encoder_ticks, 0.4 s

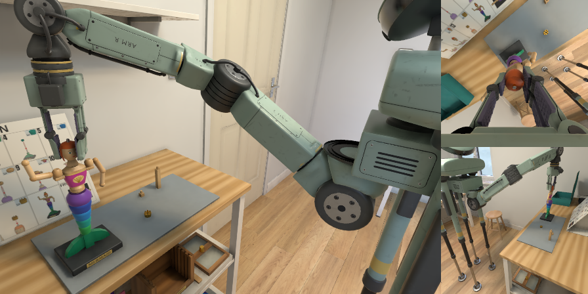R joints 0 124 -91 55 -60 108 100, 724 308 281, 0 0 -100, -65 -76 0, 31. Torso joints 602. Base. Camera 214 548 498, 48 -79 -39, -84 -54 5
2052,3460,1008,2678,1360,3271,3185,31,602,0,0,2048

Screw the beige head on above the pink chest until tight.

2052,3460,1008,2678,1361,3271,3188,49,601,0,0,2048
